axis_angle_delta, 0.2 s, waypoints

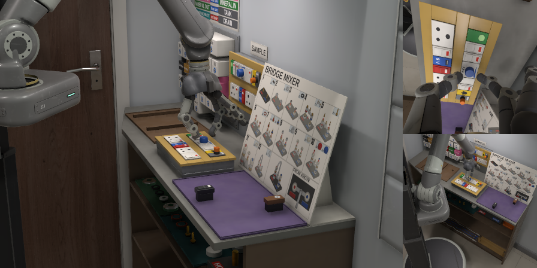R 427 375 87, 8 -2 -100, 64 76 3, 31, tips 0 -28 176, 30 119 162, 0 26 179, -30 119 161. Base. Camera 1068 -1284 633, -35 89 -30, 93 36 0

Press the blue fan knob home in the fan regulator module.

position: 0.0 0.1 0.4; rotation: 0.59 0.81 -0.01 4.4; gripper: 3.1; thumb: 0.0 -0.1 0.0; index: 0.0 0.5 -0.4; middle: 0.0 -0.1 0.0; ring: 0.0 0.5 -0.3
base: 0.0 0.0 0.0
